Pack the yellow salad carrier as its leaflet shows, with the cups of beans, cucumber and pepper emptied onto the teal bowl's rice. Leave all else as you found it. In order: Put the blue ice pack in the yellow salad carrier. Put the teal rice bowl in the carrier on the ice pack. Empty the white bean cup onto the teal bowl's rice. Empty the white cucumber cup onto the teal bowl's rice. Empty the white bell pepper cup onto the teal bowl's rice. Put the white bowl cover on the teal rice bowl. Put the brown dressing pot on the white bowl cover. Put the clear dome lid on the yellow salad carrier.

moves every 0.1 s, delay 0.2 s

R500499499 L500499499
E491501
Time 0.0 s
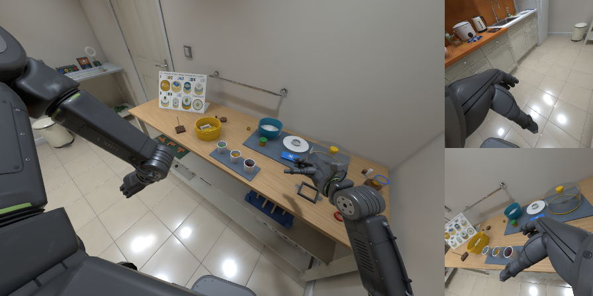C544 R562601331425537555566526571081t513490603i518589604m503590605r489590602l476588586e590619226 L432610320490591540593494536081t513510603i518411604m503411605r489410602l476412586e418510300 E515544

E468503
E435505
E401508
E376510
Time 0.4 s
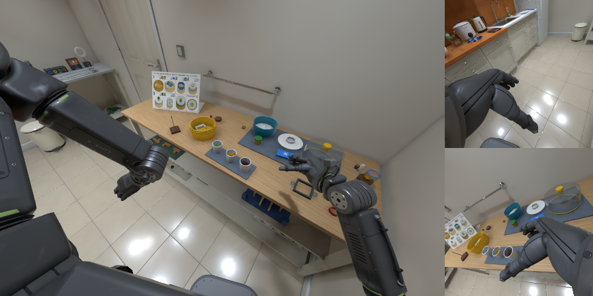C545 R550601337420537547558526578081t513490603i518589604m503590605r489590602l476588586e589619235 L422609312485591539588495546081t513510603i518411604m503411605r489410602l476412586e410510291 E509545

E363511
E366511
E383510
E413507
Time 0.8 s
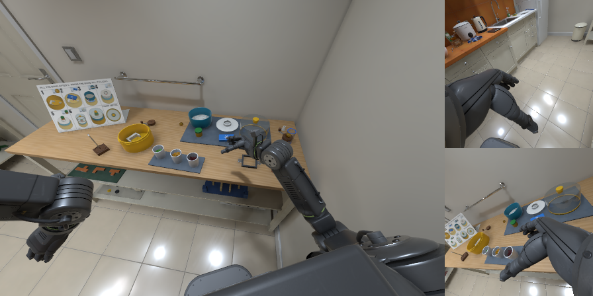C547 R487600347407537499509526596081t513490603i518589604m503590605r489590602l476588586e572618281 L390608260467591526552495585081t513510603i518411604m503411605r489410602l476412586e390509236 E477547

hold
L501500499
hold
hold
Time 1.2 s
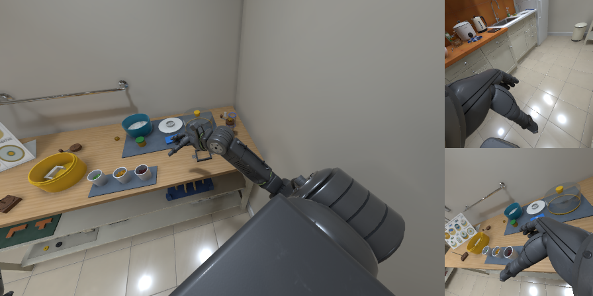C548 R453599339412537472481526595081t513490603i518589604m503590605r489590602l476588586e554617300 L385608227461591515525495597081t513510603i518411604m503411605r489410602l476412586e393508204 E460549

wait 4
Rr500497501
Ri501500500m501500500r500480499l501490505
Ri502500500r501451484l504464503
Rm502500500r502450462l506447484
